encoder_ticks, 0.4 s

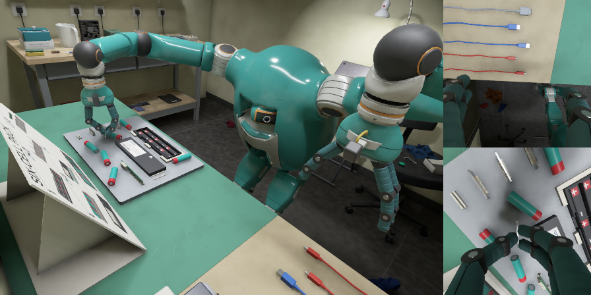R joints 108 71 -70 85 99 -94 -114, 569 -275 886, -6 3 -100, -89 45 7, 0, tips 0 -7 145, 12 8 146, -12 8 146. L joints 153 103 -105 100 -69 104 -63, 441 419 1036, 0 0 -100, 0 -100 0, 126, tips 0 75 145, 12 -74 147, -12 -74 147. Torso joints 369. Base. Camera 855 503 1324, -63 -58 -52, -72 69 10
3279,2856,1249,3013,3177,974,753,0,0,-7,145,12,8,146,-12,8,146,3794,3225,853,3189,1262,3234,1334,126,0,75,145,12,-74,147,-12,-74,147,369,0,0,2048

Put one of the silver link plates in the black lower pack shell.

3284,2843,1261,3215,3193,1022,1293,0,0,4,140,12,0,142,-12,0,143,3792,3225,852,3190,1262,3232,1334,126,0,75,145,12,-74,147,-12,-74,147,370,0,0,2048
